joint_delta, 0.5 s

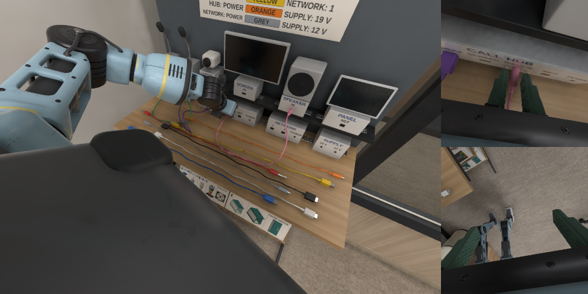R joints 153 56 -103 113 114 -98 56, 433 -276 306, 0 0 -100, 0 -100 0, 110. L joints 123 63 -120 97 51 -45 71, 605 435 39, 56 14 -81, 25 -97 1, 20. Torso joints 393. Base. Head 44 50. Camera 175 54 512, 46 45 -77, 70 -71 0

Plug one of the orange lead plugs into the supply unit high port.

R500501500501500500500500 L514518504534501479498497 E499500
